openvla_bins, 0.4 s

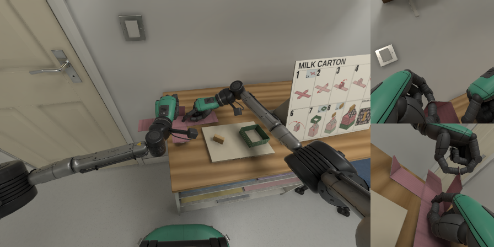R 50 -13 631, -31 64 71, -95 -17 -26, 0, tips 32 78 94, 28 109 121, 5 40 64, -10 38 59, -22 37 55. L -32 -72 551, 23 -12 97, 9 99 10, 0, tips 18 -39 106, 20 -51 108, 6 -45 63, -10 -42 56, -22 -42 51. Base. Head -2 41. Camera 449, 0 -67 -74

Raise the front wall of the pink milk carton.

128 128 128 128 128 128 0 128 128 128 128 128 128 128 128 128 128 128 128 128 128 128 122 102 152 80 122 125 0 128 128 128 128 128 128 128 128 128 128 128 128 128 128 128 128 128 128 128 128
